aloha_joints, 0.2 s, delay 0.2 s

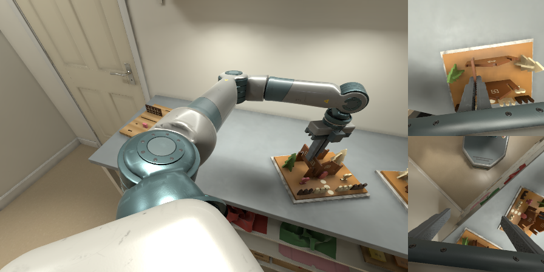R joints 104 17 -84 90 -76 100 -106, 601 -25 300, 0 0 -100, 0 100 0, 128. L joints 78 50 -76 98 -97 95 122, 625 321 98, 0 -1 -100, 97 -26 0, 5. Torso joints 753. Base. Head 69 43. Camera 87 79 604, 26 68 -68, 93 -36 0
[1.355, 0.866, -1.327, 1.708, -1.695, 1.656, 2.130, 0.04, 1.819, 0.301, -1.466, 1.565, -1.334, 1.746, -1.843, 1.00, 0.753, 0.000, 0.000, 0.000, 1.205, 0.751]

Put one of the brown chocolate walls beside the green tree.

[1.336, 0.867, -1.332, 1.708, -1.710, 1.637, 2.128, 0.00, 1.819, 0.301, -1.466, 1.565, -1.334, 1.746, -1.843, 1.00, 0.753, 0.000, 0.000, 0.000, 1.204, 0.750]
